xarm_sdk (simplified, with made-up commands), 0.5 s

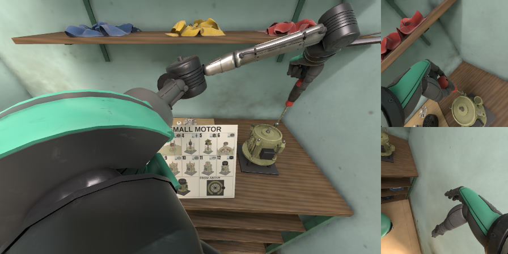R 261 -375 481, 0 0 -100, 99 14 0, 96, tips 15 -12 123, 21 106 124, 4 106 125, -13 107 122, -28 104 102. L 617 245 385, 18 3 -98, -83 -54 -17, 14, tips 13 -27 124, 15 -67 125, 7 -45 63, -10 -43 56, -22 -42 51. Base. Head 57 39. Camera 53 73 581, 42 65 -63, 84 -55 -1
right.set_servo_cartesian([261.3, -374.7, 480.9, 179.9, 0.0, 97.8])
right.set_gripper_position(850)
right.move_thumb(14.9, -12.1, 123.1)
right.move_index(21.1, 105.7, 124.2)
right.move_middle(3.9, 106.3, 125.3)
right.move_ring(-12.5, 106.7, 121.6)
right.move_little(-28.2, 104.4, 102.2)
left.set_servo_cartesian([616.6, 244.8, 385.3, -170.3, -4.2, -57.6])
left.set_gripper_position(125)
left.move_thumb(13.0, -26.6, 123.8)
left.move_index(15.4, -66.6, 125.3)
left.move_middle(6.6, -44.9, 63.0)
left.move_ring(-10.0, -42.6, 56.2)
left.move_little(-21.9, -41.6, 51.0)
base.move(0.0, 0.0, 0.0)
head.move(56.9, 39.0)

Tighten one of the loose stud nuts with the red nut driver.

right.set_servo_cartesian([259.3, -376.0, 480.9, 179.8, -0.1, 97.8])
left.set_servo_cartesian([613.8, 241.2, 401.5, -170.0, -4.4, -58.2])
left.set_gripper_position(0)
left.move_thumb(19.8, -63.6, 107.8)
left.move_index(22.4, -29.7, 107.3)
left.move_middle(6.5, -45.2, 63.4)
left.move_ring(-10.1, -42.7, 56.0)
left.move_little(-21.5, -41.7, 50.9)
base.move(0.0, -0.1, 0.0)
head.move(56.8, 39.0)
